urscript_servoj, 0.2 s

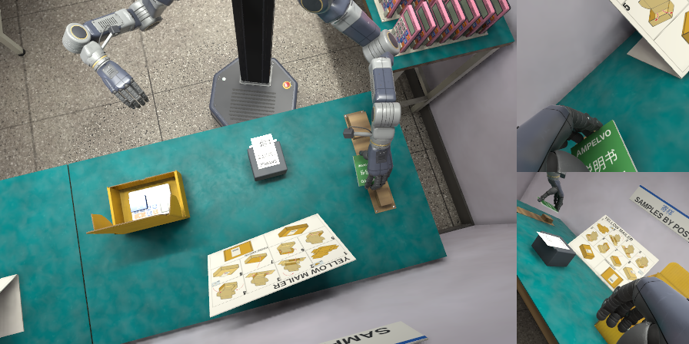R joints 98 38 -55 103 98 -97 -58, 368 -330 947, 26 34 -90, 56 71 43, 45, tips 15 17 125, 21 77 125, 4 77 125, -12 78 122, -27 80 110. L joints 73 57 -64 88 44 -74 15, 528 447 896, 0 1 -100, -97 -25 0, 96, tips 15 12 123, 21 -105 124, 4 -105 125, -13 -105 121, -28 -100 105. Torso joints 540. Base. Camera 779 118 1937, -19 -3 -98, -11 99 0
servoj([1.7173, 0.6636, -0.9672, 1.7965, 1.7132, -1.6922, -1.0159]) # right
rq_move(134) # right
set_thumb([0.015, 0.017, 0.125]) # right
set_index([0.021, 0.077, 0.125]) # right
set_middle([0.004, 0.077, 0.125]) # right
set_ring([-0.012, 0.078, 0.122]) # right
set_little([-0.027, 0.080, 0.110]) # right
servoj([1.2718, 0.9936, -1.1245, 1.5362, 0.7629, -1.2944, 0.2585]) # left
rq_move(0) # left
set_thumb([0.015, 0.012, 0.123]) # left
set_index([0.021, -0.105, 0.124]) # left
set_middle([0.004, -0.105, 0.125]) # left
set_ring([-0.013, -0.105, 0.121]) # left
set_little([-0.028, -0.100, 0.105]) # left
set_torso([0.540])
set_base([0.000, 0.000, 0.0000])

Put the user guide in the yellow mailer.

servoj([1.7174, 0.6628, -0.9678, 1.7959, 1.7121, -1.6917, -1.0169]) # right
set_thumb([0.015, 0.017, 0.124]) # right
set_index([0.021, 0.078, 0.125]) # right
servoj([1.3375, 0.9542, -1.1747, 1.7208, 0.7864, -1.3734, 0.2609]) # left
rq_move(25) # left
set_thumb([0.014, -0.003, 0.127]) # left
set_index([0.021, -0.097, 0.127]) # left
set_middle([0.004, -0.102, 0.126]) # left
set_ring([-0.013, -0.102, 0.122]) # left
set_little([-0.028, -0.101, 0.104]) # left
set_base([0.000, 0.000, -0.0001])
